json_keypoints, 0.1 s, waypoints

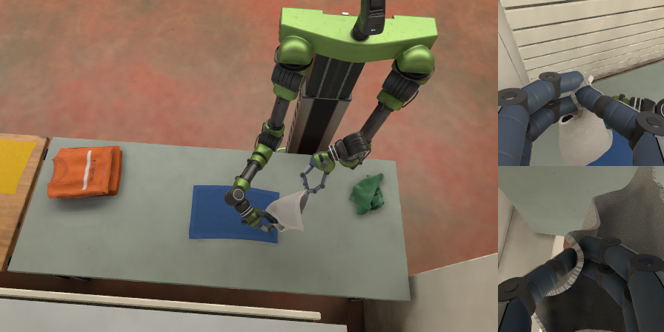R 570 -229 1036, 2 77 -64, -97 -13 -19, 0, tips 0 -10 147, 12 7 148, -12 5 148. L 526 -132 1401, 77 -39 -50, -43 -90 3, 0, tips 0 4 140, 12 -6 144, -12 -6 144. Base. Camera 980 -332 2599, -40 -2 -91, -8 100 2
{"right": {"points": [567.1, -321.6, 1113.0, 579.6, -228.0, 1038.3, 560.2, -230.6, 1034.4], "thumb": [0.0, -9.9, 146.7], "index": [11.5, 7.3, 147.8], "middle": [-11.5, 4.6, 147.7]}, "left": {"points": [433.0, -85.7, 1461.3, 521.4, -141.0, 1401.2, 530.1, -123.0, 1400.7], "thumb": [0.0, 3.9, 140.5], "index": [11.5, -6.4, 144.2], "middle": [-11.5, -6.2, 144.1]}, "base": [0.0, 0.0, 0.000]}

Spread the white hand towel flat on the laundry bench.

{"right": {"points": [553.6, -311.8, 1181.2, 573.5, -235.9, 1089.8, 554.7, -241.5, 1083.4], "thumb": [0.0, 20.5, 129.2], "index": [11.5, -15.9, 135.1], "middle": [-11.5, -17.5, 135.6]}, "left": {"points": [438.7, -32.1, 1452.2, 532.8, -69.4, 1386.9, 537.7, -50.0, 1385.9], "thumb": [0.0, -10.5, 132.5], "index": [11.5, 7.7, 137.2], "middle": [-11.5, 7.1, 137.7]}, "base": [0.1, 0.1, 0.000]}
